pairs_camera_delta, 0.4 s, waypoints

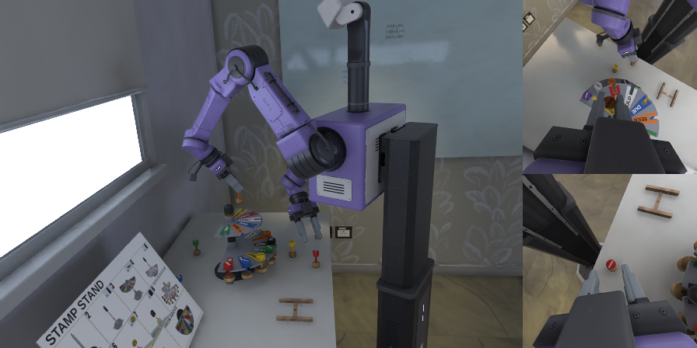R 171 215 1331, 28 92 -27, -92 18 -34, 43. L -78 42 1319, 62 70 36, 21 29 -93, 20. Base. Camera 730, -7 -95 -31

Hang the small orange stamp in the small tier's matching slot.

R: position x=+0 y=+0 z=+0 rotation rx=+0.1 ry=+0.1 rz=+0.0 | L: position x=+67 y=+48 z=-108 rotation rx=+1.2 ry=+27.3 rz=+8.5 grip=-20 | base forward=+0 left=+0 turn_left=+0.0
